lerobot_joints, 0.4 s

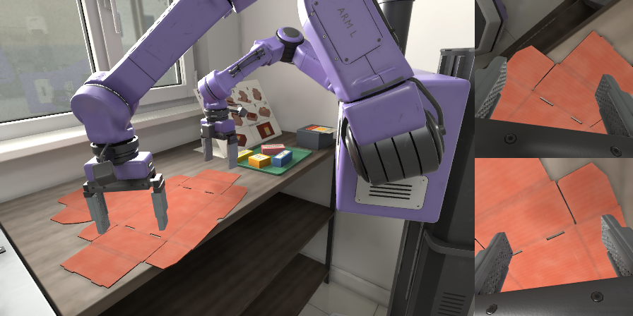R joints 126 23 58 105 -36 -81 25, 452 -53 93, 0 2 -100, -90 44 1, 94. L joints 157 -3 -14 108 28 -60 -74, 471 319 113, -1 -1 -100, 94 33 -1, 94. Torso joints 662. Base. Camera 155 660 382, 30 -89 -35, -95 -31 -4
{"right_j1.pos": 126.3, "right_j2.pos": 23.3, "right_j3.pos": 58.1, "right_j4.pos": 104.9, "right_j5.pos": -36.3, "right_j6.pos": -80.6, "right_j7.pos": 25.0, "right_grip.pos": 100, "left_j1.pos": 157.1, "left_j2.pos": -3.3, "left_j3.pos": -14.2, "left_j4.pos": 108.5, "left_j5.pos": 27.7, "left_j6.pos": -59.9, "left_j7.pos": -74.1, "left_grip.pos": 100, "t1.pos": 661.7, "forward.pos": 0.0, "left.pos": 0.0, "turn_left.pos": 0.0}

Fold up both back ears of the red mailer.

{"right_j1.pos": 113.6, "right_j2.pos": 23.9, "right_j3.pos": 65.6, "right_j4.pos": 92.9, "right_j5.pos": -42.5, "right_j6.pos": -88.2, "right_j7.pos": -14.8, "right_grip.pos": 100, "left_j1.pos": 145.8, "left_j2.pos": 4.1, "left_j3.pos": -3.6, "left_j4.pos": 93.5, "left_j5.pos": 16.3, "left_j6.pos": -61.4, "left_j7.pos": -101.7, "left_grip.pos": 100, "t1.pos": 660.8, "forward.pos": 0.0, "left.pos": 0.0, "turn_left.pos": 0.0}
